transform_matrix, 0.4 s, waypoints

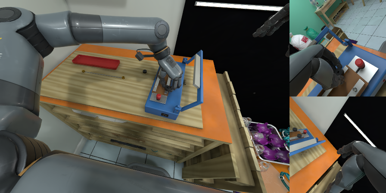R 523 -303 320, 0 0 -100, 97 26 0, 96, tips 17 -13 122, 29 106 123, 6 107 125, -18 107 121. L 472 -21 111, 0 1 -100, 43 90 1, 16, tips 16 -29 123, 25 -62 124, 6 -61 124, -13 -41 60. Base. Camera 123 15 482, 59 12 -80, 19 -98 0
right matrix: -0.258 0.966 -0.003 0.523 0.966 0.258 -0.003 -0.303 -0.002 -0.004 -1.000 0.320; gripper: 0.096; thumb: 0.017 -0.013 0.122; index: 0.029 0.106 0.123; middle: 0.006 0.107 0.125; ring: -0.018 0.107 0.121
left matrix: -0.904 0.428 0.001 0.472 0.428 0.904 0.010 -0.021 0.004 0.010 -1.000 0.111; gripper: 0.016; thumb: 0.016 -0.029 0.123; index: 0.025 -0.062 0.124; middle: 0.006 -0.061 0.124; ring: -0.013 -0.041 0.060
base: 0.000 0.000 0.000

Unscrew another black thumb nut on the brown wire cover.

right matrix: -0.258 0.966 -0.002 0.522 0.966 0.258 -0.004 -0.303 -0.003 -0.003 -1.000 0.320; index: 0.029 0.106 0.124
left matrix: -0.972 -0.235 0.005 0.472 -0.235 0.972 0.007 -0.021 -0.007 0.006 -1.000 0.111; gripper: 0.001; thumb: 0.019 -0.047 0.118; index: 0.024 -0.053 0.121; middle: 0.006 -0.054 0.121; ring: -0.013 -0.042 0.058
